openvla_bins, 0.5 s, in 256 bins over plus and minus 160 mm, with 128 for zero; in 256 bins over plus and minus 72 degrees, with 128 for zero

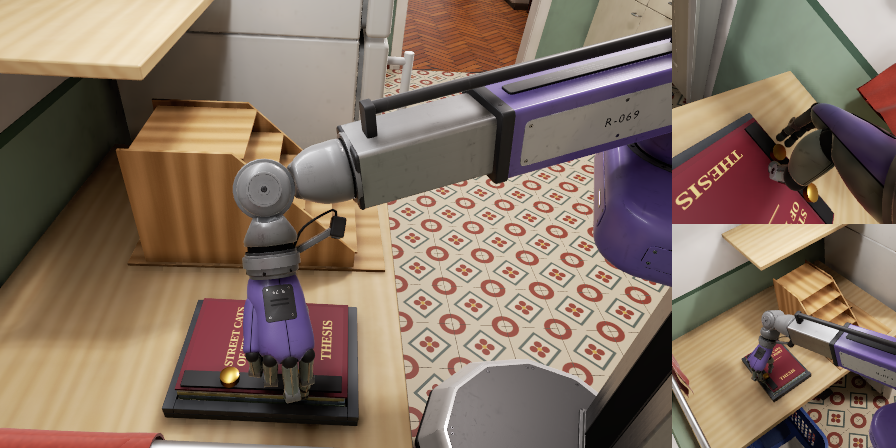R -53 185 591, -6 78 62, 23 62 -75, 31, tips 15 25 122, 24 71 123, 6 71 123, -9 31 79, -18 32 70. Base. Camera 576, 4 -79 -62

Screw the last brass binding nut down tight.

128 128 128 132 57 72 59 128 132 128 128 122 128 128 124 128 128 128 128 128 128 128 128 128 128
